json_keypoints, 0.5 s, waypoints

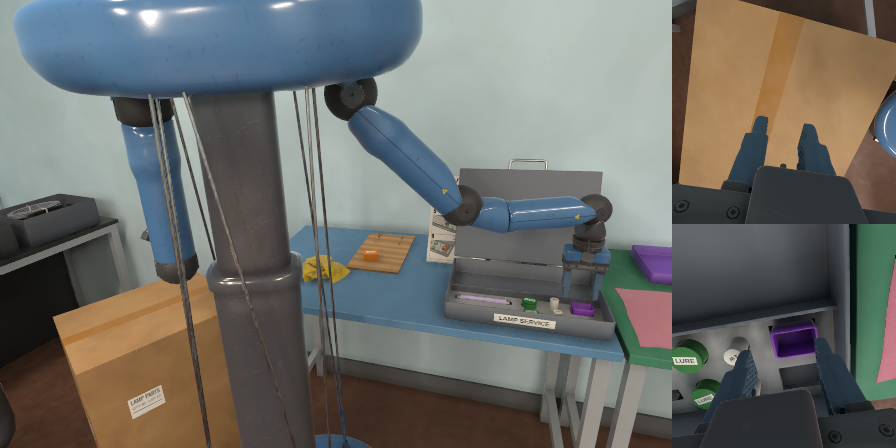R 52 -782 70, 0 0 -100, -40 -92 0, 56. L 442 335 98, 30 9 -95, -71 -64 -28, 31. Base. Camera -852 -120 647, 94 -5 -35, -7 -100 -6
{"right": {"points": [51.7, -781.8, 189.9, 67.2, -746.8, 69.9, 36.9, -816.6, 69.8]}, "left": {"points": [406.1, 324.4, 212.4, 423.9, 318.5, 91.2, 460.1, 351.2, 105.6]}, "base": [0.0, 0.0, 0.000]}

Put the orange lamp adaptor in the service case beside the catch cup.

{"right": {"points": [129.1, -689.4, 203.1, 146.6, -650.1, 83.1, 111.4, -728.5, 83.1]}, "left": {"points": [406.6, 324.9, 212.0, 424.4, 318.9, 90.8, 460.6, 351.6, 105.1]}, "base": [-0.2, 0.0, 0.000]}
